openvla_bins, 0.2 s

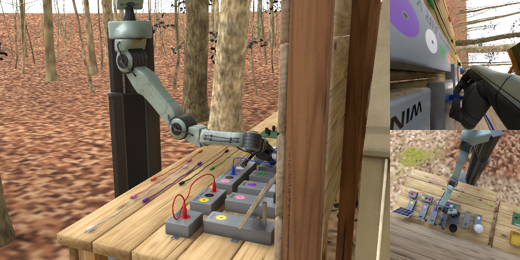R 346 142 1882, 70 57 43, -23 -39 89, 0, tips 19 42 128, 25 68 132, 8 54 75, -14 52 68. Base. Camera 625, -2 -97 -23

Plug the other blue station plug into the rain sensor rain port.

128 128 128 128 128 128 0 128 128 128 128 128 128 128 128 128 128 128 128 128 128 128
